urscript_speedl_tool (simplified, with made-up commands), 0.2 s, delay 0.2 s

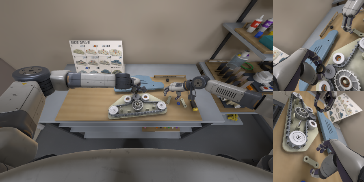R 246 602 385, 0 100 0, -88 0 48, 62, tips 15 8 124, 24 85 126, 6 86 125, -10 40 66, -21 39 59. L -7 546 392, 0 100 0, -42 0 -91, 29, tips 15 -23 124, 24 -67 125, 6 -68 125, -10 -43 56, -22 -41 51. Base. Head 0 54. Camera 675, 0 81 58, 100 0 0

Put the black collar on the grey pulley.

right: speedl(in_tool([0.000, 0.000, 0.000, 0.00, 0.00, 0.00]), a=5)
right: rq_move(90)
right: set_thumb([0.000, 0.000, 0.000])
right: set_index([0.000, 0.000, 0.000])
right: set_middle([0.000, 0.000, 0.000])
right: set_ring([0.000, 0.000, 0.000])
right: set_little([0.000, 0.000, 0.000])
left: speedl(in_tool([0.016, 0.008, 0.057, 0.04, -0.02, 0.00]), a=5)
left: rq_move(216)
left: set_thumb([0.000, 0.000, 0.000])
left: set_index([0.000, 0.000, 0.000])
left: set_middle([0.000, 0.000, 0.000])
left: set_ring([0.000, 0.000, 0.000])
left: set_little([0.000, 0.000, 0.000])
set_base([0.000, 0.000, 0.00])
set_head([0.00, 0.00])
